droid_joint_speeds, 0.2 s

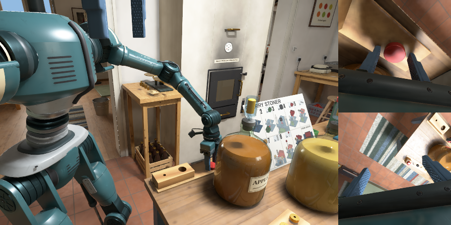R joints 123 46 -80 103 -58 115 -114, 366 -199 550, 0 0 -100, 0 100 0, 110. L joints 65 38 -100 72 75 -55 16, 514 253 26, 9 -4 -99, 40 92 1, 58. Torso joints 459. Base. Camera 501 -472 543, -22 90 -37, 97 24 1

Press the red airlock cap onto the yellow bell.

[0.00, 0.00, 0.00, 0.00, 0.00, 0.00, 0.00, 0.00, 0.00, 0.00, 0.00, -0.01, 0.00, 0.00, -0.01, 0.70, 0.000, 0.000, 0.000, 0.00]
